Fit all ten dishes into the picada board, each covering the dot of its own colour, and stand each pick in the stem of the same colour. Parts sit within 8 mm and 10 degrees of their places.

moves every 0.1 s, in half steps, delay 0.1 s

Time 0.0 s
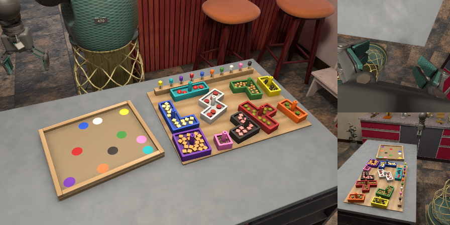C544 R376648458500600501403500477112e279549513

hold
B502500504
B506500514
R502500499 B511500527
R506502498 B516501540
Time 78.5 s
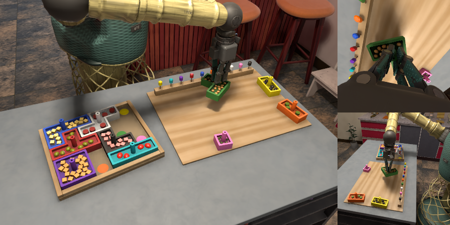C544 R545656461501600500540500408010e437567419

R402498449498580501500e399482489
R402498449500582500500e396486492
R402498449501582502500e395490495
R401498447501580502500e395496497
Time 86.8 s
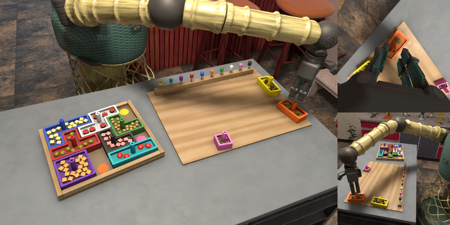C544 R618663447498600500440499420032e500589453

hold
R499500498
hold
hold
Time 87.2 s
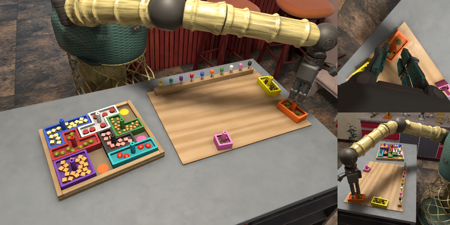C544 R618664447499600500440500420032e500590453

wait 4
R497500499
hold
R500500500
hold
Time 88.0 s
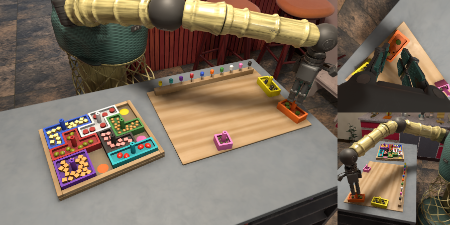C544 R618664447499600500440500420032e500590452

R501502502
R500510500
R500522500
R500532500e502518495
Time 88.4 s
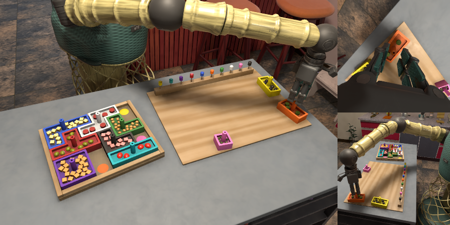C544 R618665447499600500440500420032e500590453

R502534499e502522495
R501524497e503516497
R499510498e502504499
R498502501
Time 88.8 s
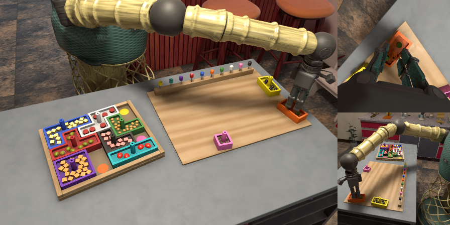C544 R618672447499600500440500420032e501594452

hold
hold
hold
R500498500498500501474
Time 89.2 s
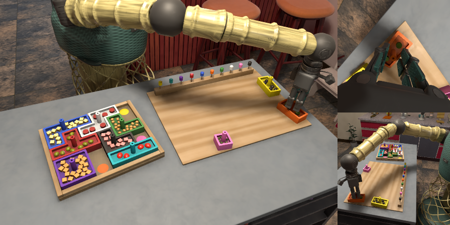C544 R618672447499600500440500420032e501594452

hold
hold
hold
hold
